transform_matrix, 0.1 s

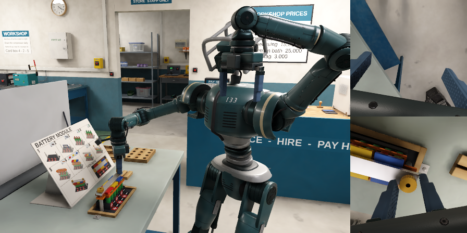R 464 -272 104, 1 0 -100, -36 -93 0, 33. L 330 255 494, 0 0 -100, 0 100 0, 110. Base. Camera 953 729 610, -61 -76 -23, -78 63 1
right matrix: 0.932 -0.363 0.013 0.464 -0.363 -0.932 -0.001 -0.272 0.012 -0.003 -1.000 0.104; gripper: 0.033
left matrix: -1.000 0.000 0.000 0.330 0.000 1.000 0.000 0.255 0.000 0.000 -1.000 0.494; gripper: 0.110
base: 0.000 0.000 0.000

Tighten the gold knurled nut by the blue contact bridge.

right matrix: 0.988 0.152 0.012 0.464 0.152 -0.988 0.005 -0.272 0.012 -0.003 -1.000 0.104
